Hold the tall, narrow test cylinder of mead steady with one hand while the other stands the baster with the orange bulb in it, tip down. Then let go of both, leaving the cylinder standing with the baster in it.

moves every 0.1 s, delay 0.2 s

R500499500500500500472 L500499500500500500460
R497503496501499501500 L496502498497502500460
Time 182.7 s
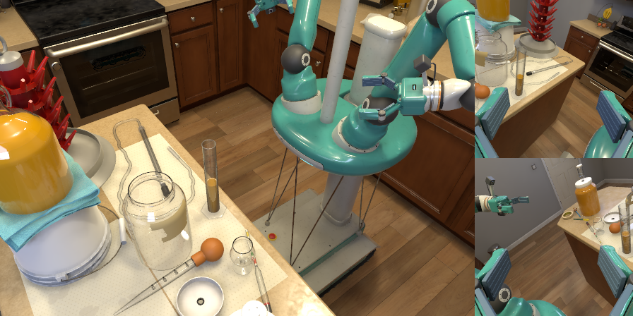C543 R524609515514518403407535493096e570605619 L569620429407522530526481595096e628589481

R492510491504497503500 L489507495492505499460
R484519483506496506500 L480514491486509498460
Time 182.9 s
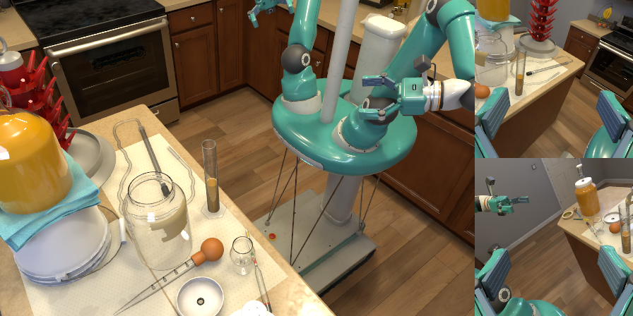C543 R524609515514518403406535493095e570605619 L569620429407522530526481595093e628589481

R478526477507494508500 L473519487481512498465
R476528475507493508500 L469521486478513498500
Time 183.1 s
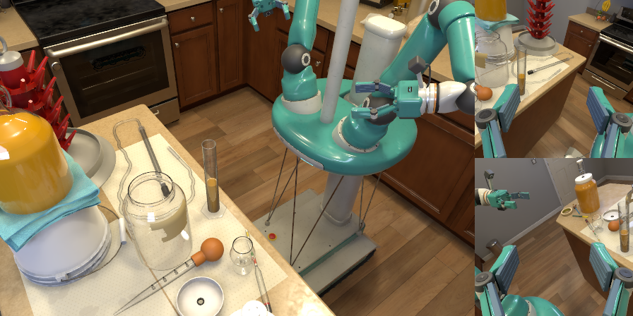C543 R522612513516522404406532492074e567603617 L566622428409525533531488594070e629590478

R475529475507493508500 L467522486477513498500
R476529476506494508500 L467521487477513498500
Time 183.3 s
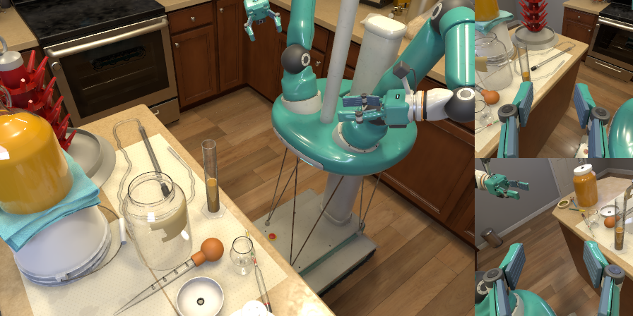C543 R517618507519528406404527488068e561599613 L559627425413532537540502592042e629591472

R476529476505494507500 L467521488477513498500
R475529476505494507500 L466521487477513499500
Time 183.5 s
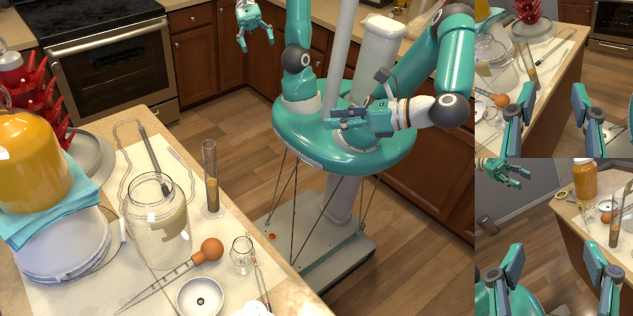C543 R512624502522534408404522484068e552595606 L552632422417540540549516586042e627592466

R475529477504494506500 L465521487477513500500
R475529477503494505500 L465521488477513500500
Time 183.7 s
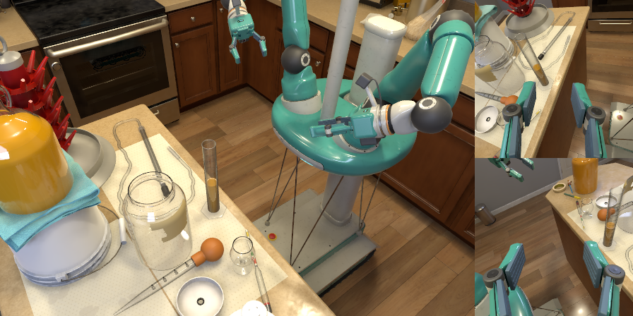C543 R507631497525538411403518481068e544593600 L545637419422548541558529576042e624594459

R475528477502495505500 L465521488477513500500
R475528477502495505500 L464521488477513500500
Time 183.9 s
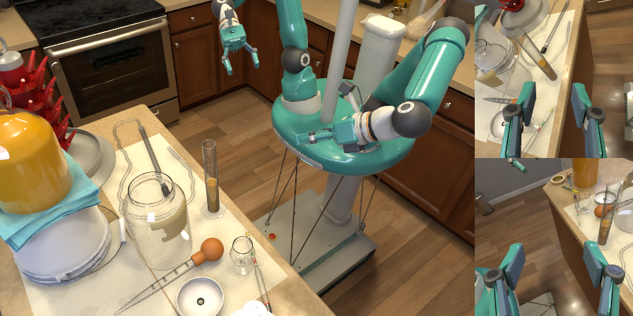C543 R501637492527542413404514476068e535592593 L537641416426555540565541564042e619596454

R476528476501495504500 L464521487477512500500
R476529476501496504500 L465521487478512500500
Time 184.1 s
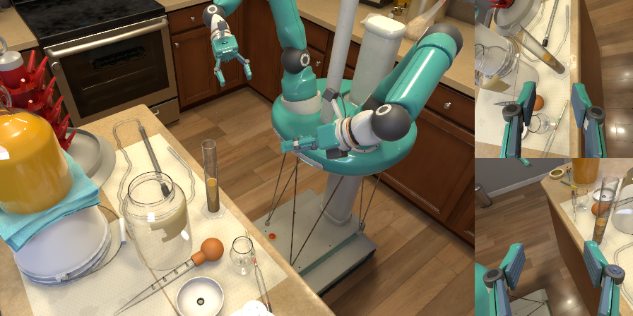C543 R495644486529544415404511472068e527593586 L529646413430562537571551549042e614598450

R476529476500496503500 L465522488478513500500
R477528476500496503500 L465522488477514500500
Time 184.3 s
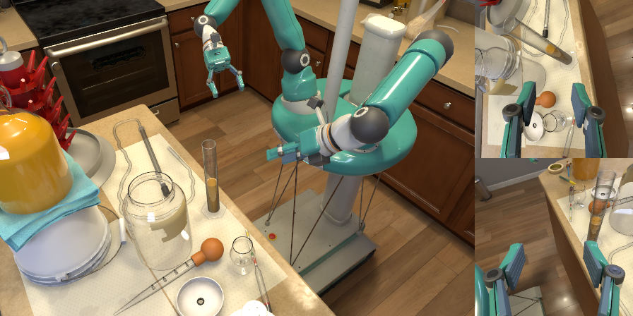C543 R490650481532546417405508469068e519595579 L521651411434568533575558533042e608600446

R477529475500497503500 L466523487477514499500
R478529475500498503500 L467524487478513499500
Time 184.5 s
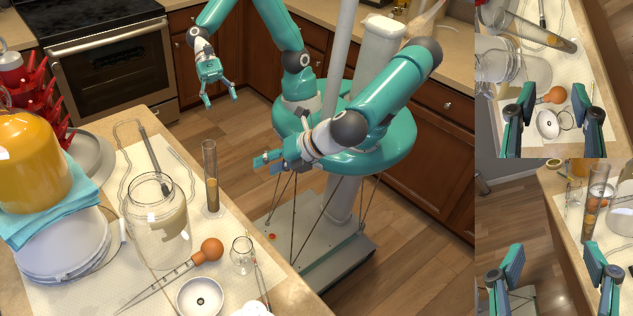C543 R485657476534546418406507465068e512598573 L514656408437573528578561515042e602602443

R479529474499498502500 L468524486478513499500
R481529473499498502500 L469525486477514499500
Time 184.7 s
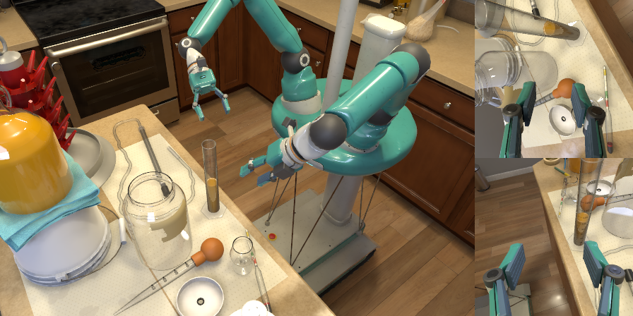C543 R480663470534547419407504463068e505602566 L506662405441578522579561496042e595605441

R483529472499498502500 L470526486477514498500
R487526473499498502500 L473527485478514497500
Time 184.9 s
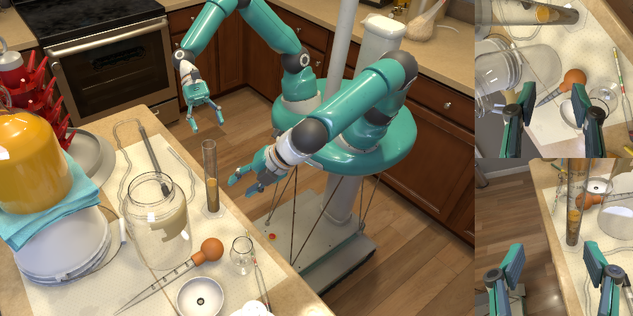C543 R475670464536547419408503461068e499607560 L499667402443581515578559478042e589608439

R491522475 L476528483478514496500
R496517480499499501500 L479530483478514495500
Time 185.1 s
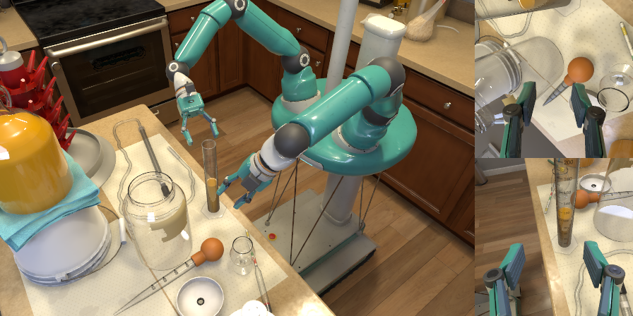C543 R472677458536547420409502459068e494613553 L492673399446584507575552460042e583612438

R499511485499499501500 L481532483479514495500
R500506491 L485530484480513495500
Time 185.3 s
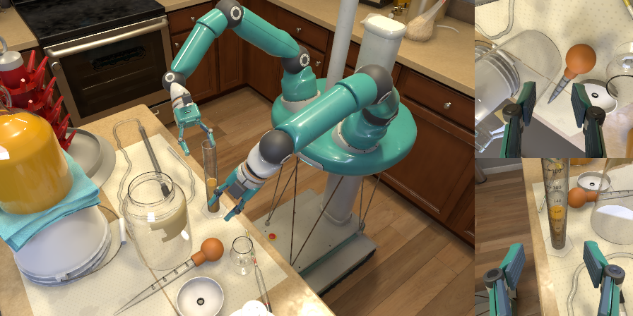C543 R470681453537547420409501459068e491618548 L487680395449586499572541444042e577616437

R501501496 L489527486483511495500
L492520490486508495500
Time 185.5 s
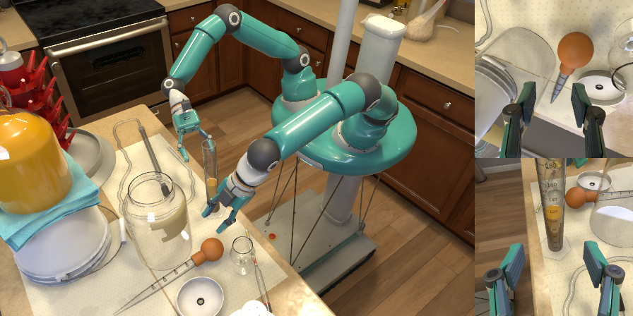C543 R470684450538547420409500458068e490622545 L483687391452587491566529431042e571621436

L494515494490506497500
L497508496494504499500
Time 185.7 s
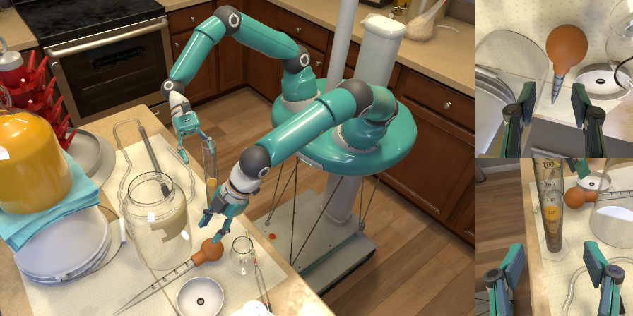C543 R470684449537547420409500458068e490622544 L481693388455588484562518423042e567624436

hold
L501499500
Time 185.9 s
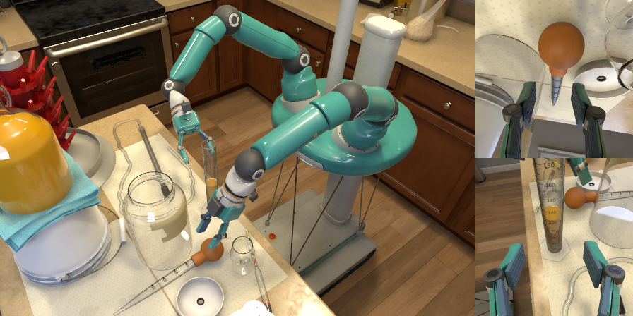C543 R470684449537547420409500458068e490622544 L479696387456587480559512420042e565627436

hold
hold
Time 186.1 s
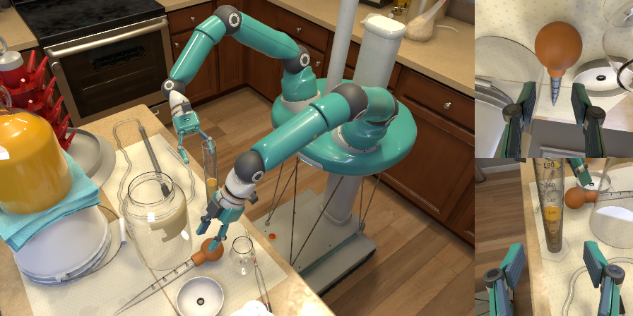C543 R470684449537547420409500458068e490622544 L479696387456587480558511419042e565627435

hold
hold
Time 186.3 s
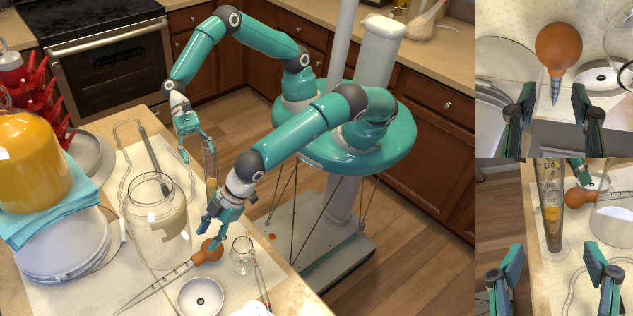C543 R470684450537547420409500458068e490622544 L479696387456587480558511419042e565627435

R501497501 L502497501
hold
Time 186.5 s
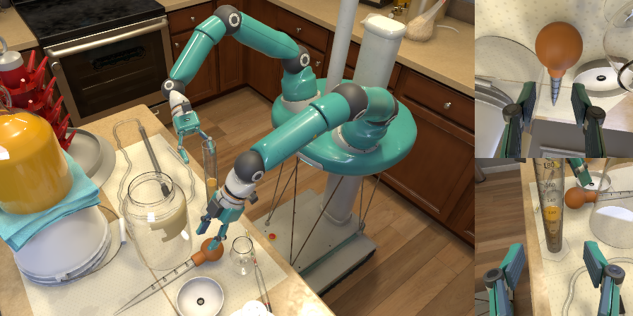C543 R470684449537547420409500458068e490622544 L479696387456587480558511419042e565627435

hold
hold
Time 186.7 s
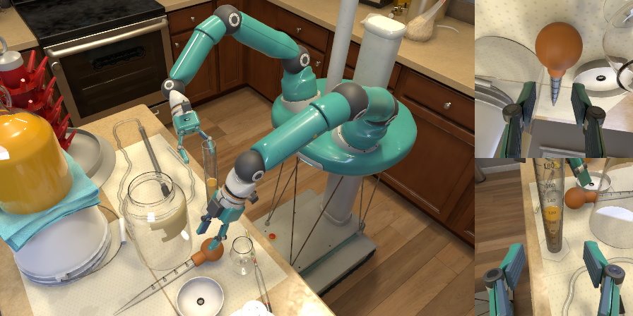C543 R470684450537547420409500458068e490622544 L480696387456587480558511419042e565627435

R502500499 L500499500499500499500
R505504493 L499504498498500498500
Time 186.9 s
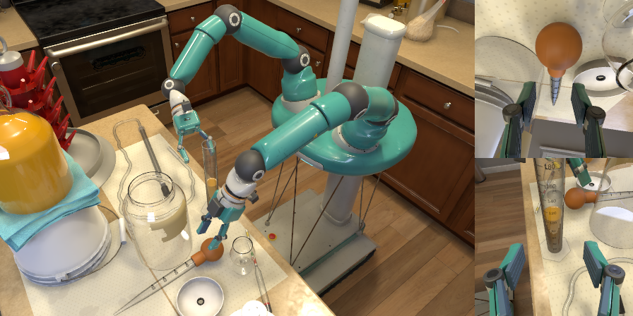C543 R470684450537547420409500458068e490622544 L480696387456587480558511419042e565627435

R508509485500499500500 L498510496497500497500
R511513478 L496516494497500498500
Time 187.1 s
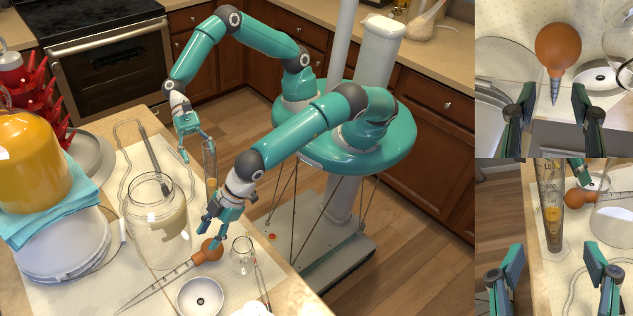C543 R470684449537547420409500458068e490622544 L479696387456587479558510419042e565627436

R513515474 L493519493498500499500
R514515473 L491520494
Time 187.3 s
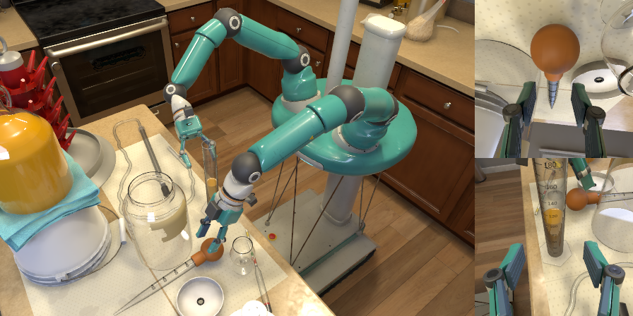C543 R472687445538547420410500457068e490624541 L479699386458588477558507419042e563629435

R514514474 L491519495499500500500
R512512477 L492516496
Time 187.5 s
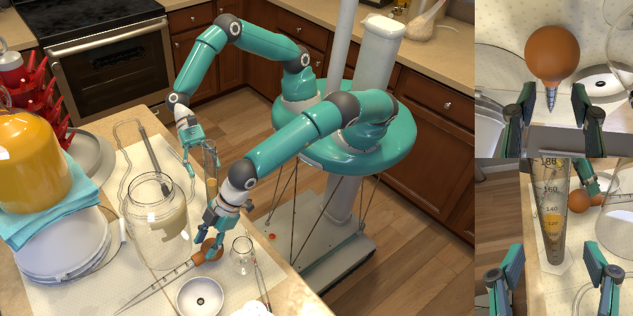C543 R475690439538547420410500457068e490626537 L477704384459588476558506419042e561632435

R510510481 L494513496
R507507487 L496509497
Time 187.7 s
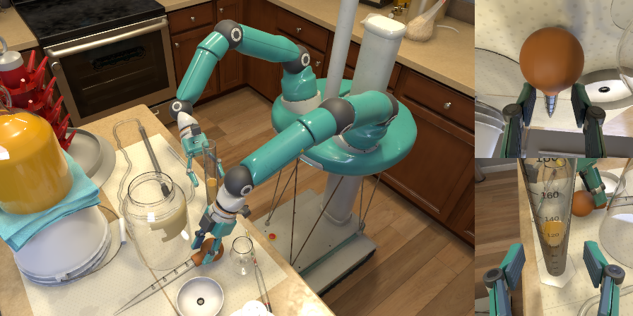C543 R478694434538547420410500457068e491629532 L475708383459588476558505419042e558637434

R505504491 L498505499
L499502500
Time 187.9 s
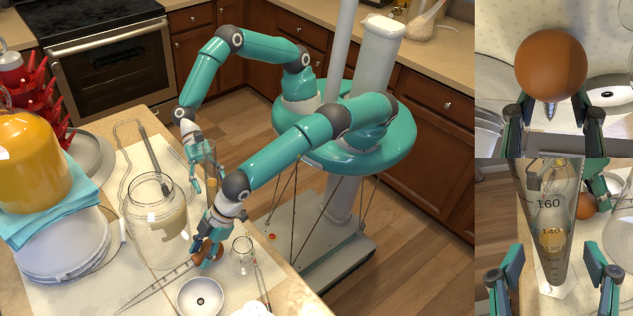C543 R480696430538547420410500457068e491632529 L474711382459588476558505419042e557640434

hold
hold
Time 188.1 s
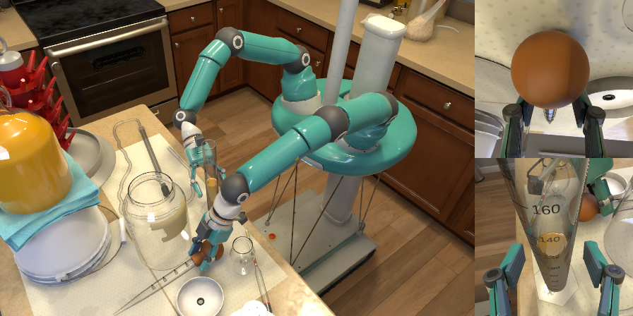C543 R480697428538547420410500457068e492633527 L473713382459588476558505419042e556642434

R501499501
R501499500500500500462 L501498501500500500479
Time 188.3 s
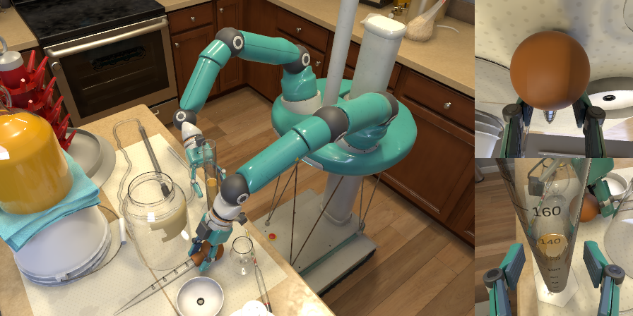C543 R480697428538547420410500457068e492633527 L473713382459588476558505419042e556643434

hold
hold
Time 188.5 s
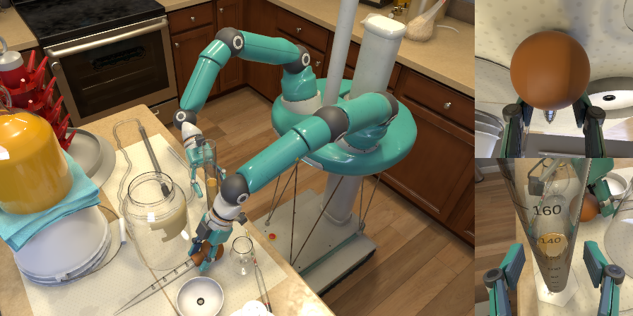C543 R480697428538547420410500457068e492633527 L473713382459588476558505419042e556643434

hold
hold
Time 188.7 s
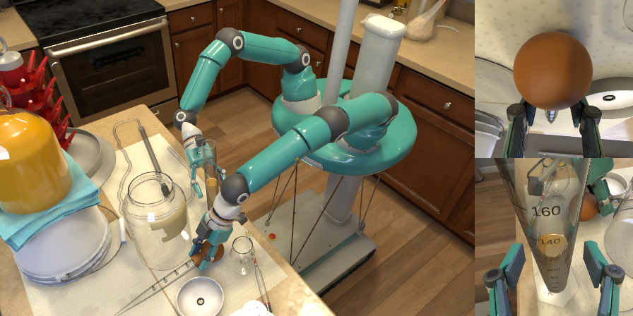C543 R480697428538547420410500457066e492633527 L473713382459588476558505419032e556642434

hold
hold
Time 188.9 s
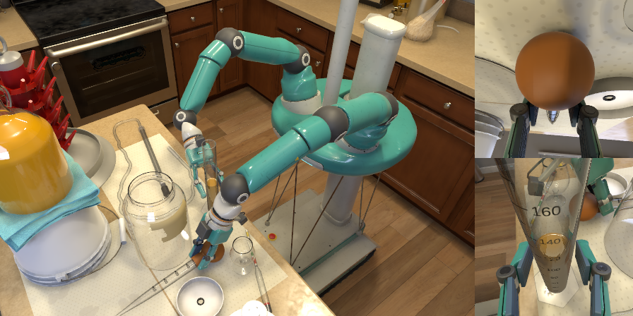C543 R480697428538547420410500457044e492633527 L473713382459588476558505419031e556642434

hold
L501496501
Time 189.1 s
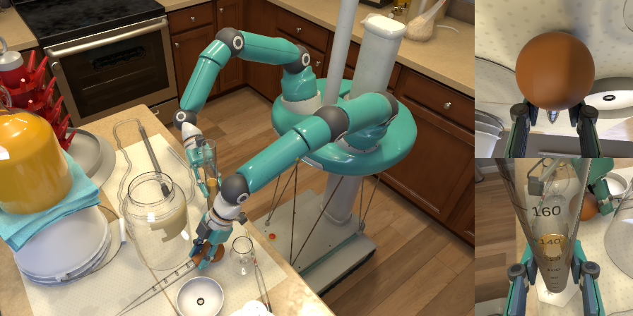C543 R480697428538547420410500457034e492633527 L473713382459588476558505419031e556642434

R501498501500500500495 L502489502503497501500
L505480504507495503500
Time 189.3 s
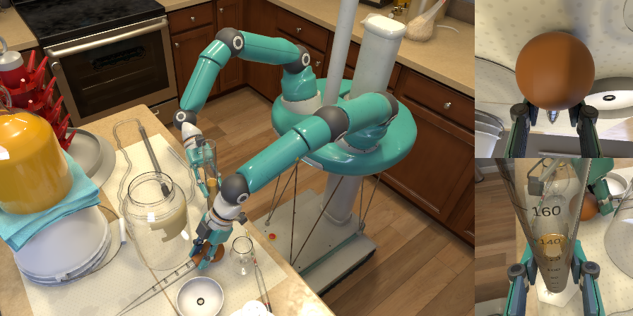C543 R480697428538547420410500457034e492633527 L473713382459588476558505419031e556642434

L508469506511492505500
L511461508514490506500
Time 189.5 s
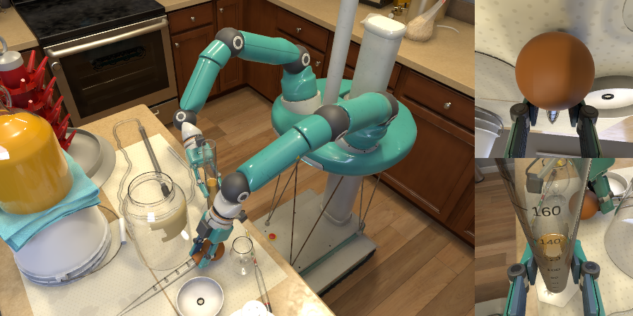C543 R480697428538547420410500457034e492633527 L473710382459588477561508421031e556642434

L512453511517487507500
L512449513519486508500
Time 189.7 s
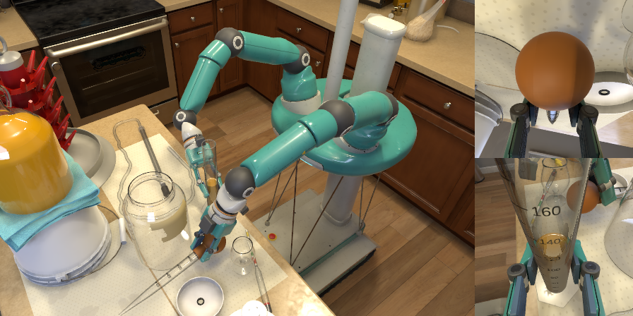C543 R480697428538547420410500457034e492633527 L475703384456588482565517426031e558638433

L512447515520485508500
L512447516520485507500
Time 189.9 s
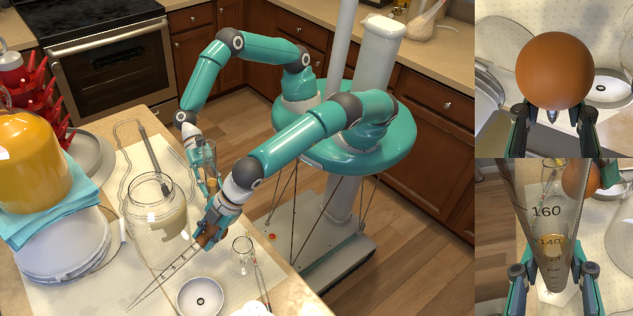C543 R480697428538547420410500457034e492633527 L478693386453588489571530436031e562632434

L511446518520484507500
L510446519520484507500
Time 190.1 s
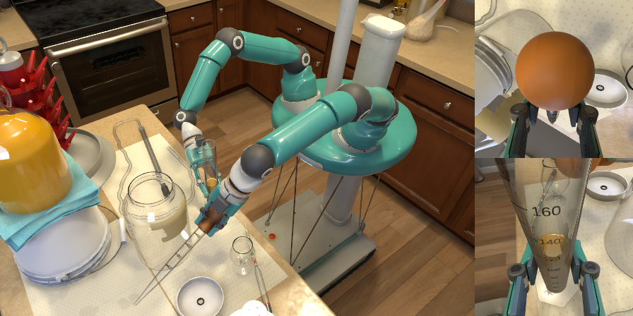C543 R480697428538547420410500457034e492633527 L480682389449586496575543450031e567627434

L509446520520484506500
L507447520520485506500
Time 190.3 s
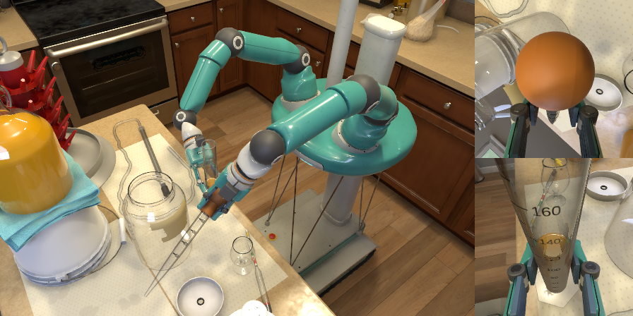C543 R480697428538547420410500457034e492633527 L482671393444583502578553466031e571622435

L506447520520485507500
L505447520520485507500
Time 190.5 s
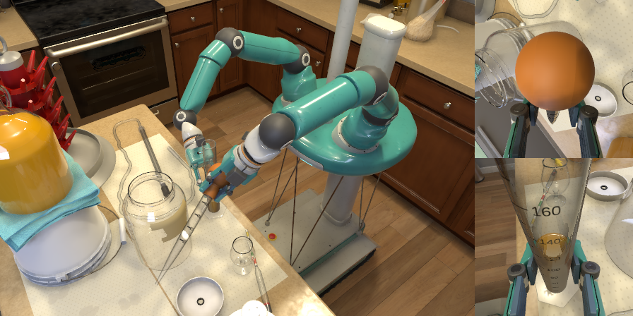C543 R480697428538547420410500457034e492633527 L484660397440580507578560484031e574617437

L505447520520484507500
L504448520520484506500
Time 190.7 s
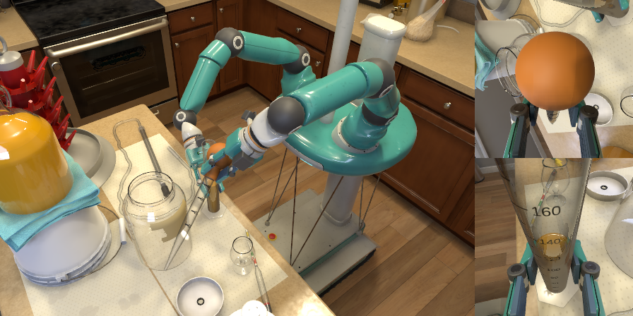C543 R480697428538547420410500457034e492633527 L485649401435575511576565502031e578613439

L503449519520485506500
L503450518520485506500
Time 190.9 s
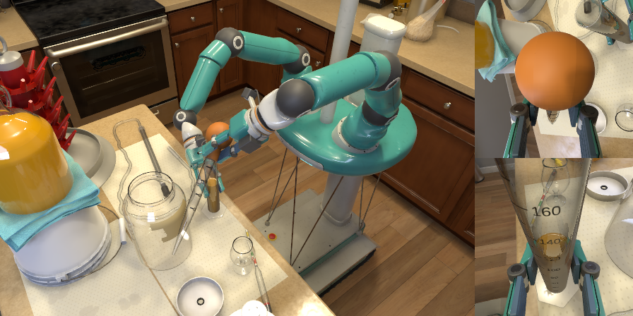C543 R480697428538547420410500457034e492633527 L486638405430570514571567521031e581610441

L503451517521485506500
L503453516521485506500
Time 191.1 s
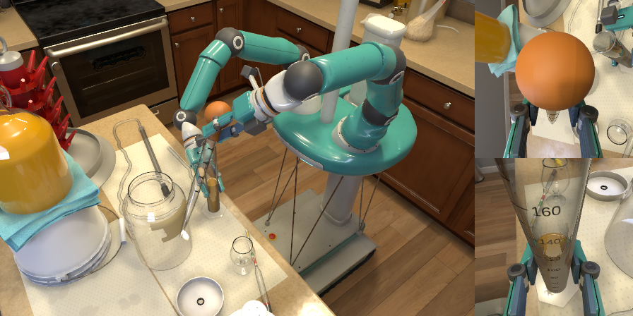C543 R480697428538547420410500457034e492633527 L486627409425565516565565539031e583607444

L503456516521485505500
L503459516521485503500
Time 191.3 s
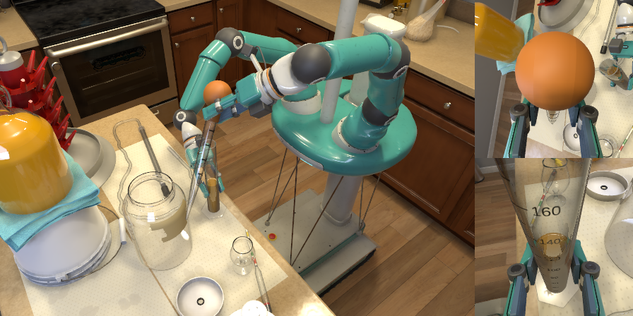C543 R480697428538547420410500457034e492633527 L487617413421559517557561556031e586604446

L503462516522486502500
L503466516522486502500
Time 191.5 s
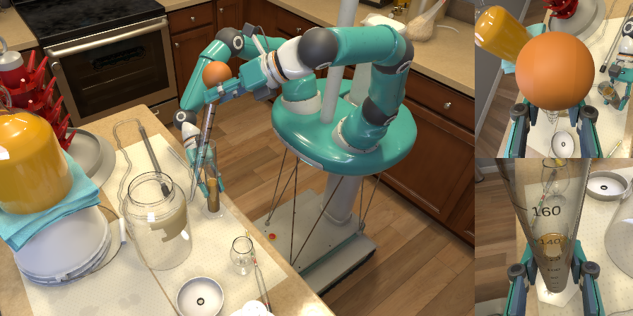C543 R480697428538547420410500457034e492633527 L487608416417554516548552570031e588602448

L503471515522486501500
L503476515522487499500
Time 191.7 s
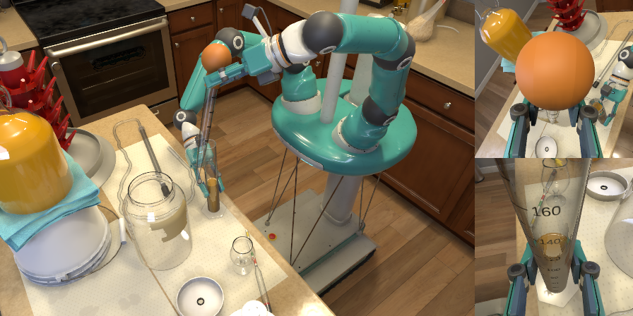C543 R480697428538547420410500457034e492633527 L488600419415550516539540583031e589601450

L502483513520490498500
L501489511517492498500
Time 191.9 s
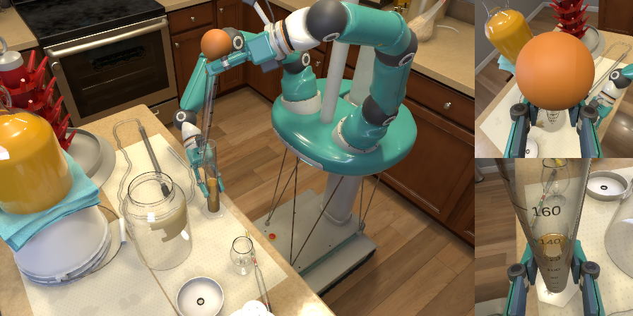C543 R481697428538547420410500457034e492633527 L488595423413547515530526592031e590599452

L501494509514494498500
L502497507510496498500
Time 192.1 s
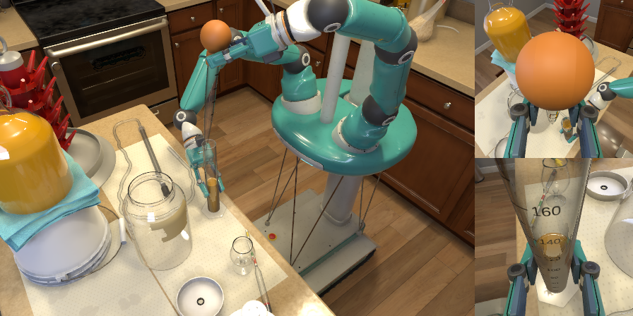C543 R480697428538547420410500457034e492633527 L488592425413547516524512596031e591599453

hold
hold
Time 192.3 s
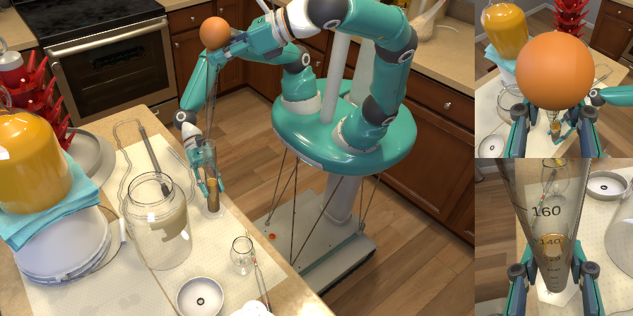C543 R480697428538547420410500457034e492633527 L488591427413546516520503598031e591598453

L500499500500500500500
hold
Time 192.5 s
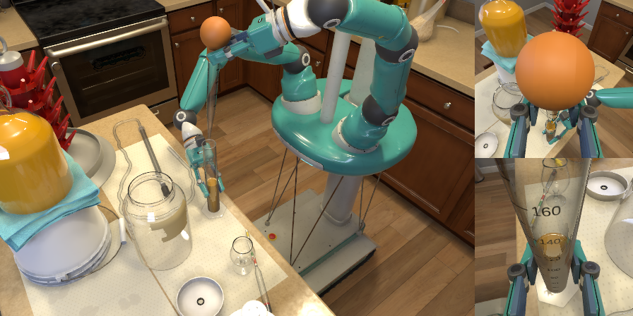C543 R480697428538547420410500457034e492633527 L488591427413547517519500598031e591598454

L500500501
L498506502500500499500
